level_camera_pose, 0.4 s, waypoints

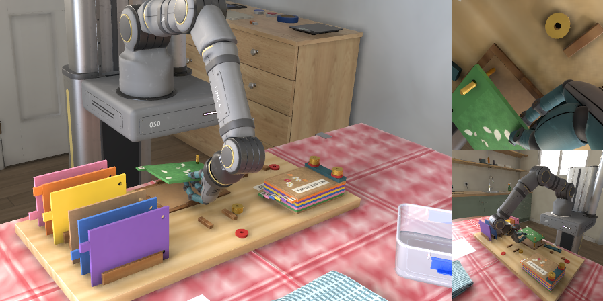R -51 523 1069, -61 9 79, 6 100 -7, 0, tips 15 34 104, 18 46 106, 2 44 104. Base. Camera 600, 2 39 92, 100 -4 0
R487631517439509579506600493000t500500500i500500500m500500500 B500500500

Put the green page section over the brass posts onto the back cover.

R487632517439511578505599491000t504532481i497476487m502494497
